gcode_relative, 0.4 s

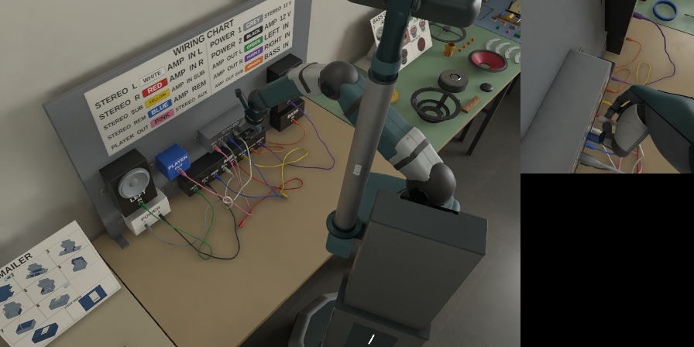R 289 630 194, -35 61 -71, 63 -41 -66, 0, tips 14 37 106, 19 57 108, 6 45 63. Base. Camera -711 147 1326, 60 23 -77, 36 -93 0

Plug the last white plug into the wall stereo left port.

G91 G1 X4.0 Y6.8 Z-0.7 A0.4 B-0.2 C0.0 S0.0
M100 (thumb) 1.0 2.8 -2.5
M100 (index) 0.9 -2.8 -3.2
